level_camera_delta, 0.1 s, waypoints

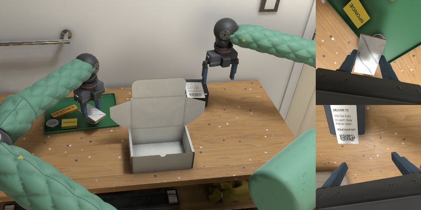R 264 766 1161, 0 100 0, 96 0 29, 110. L -231 861 1049, 0 100 1, 64 -1 77, 54. Base. Camera 952, 2 62 79, 100 -3 0

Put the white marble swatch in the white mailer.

R500500500500500500500 L501488468499506499497 B500500500
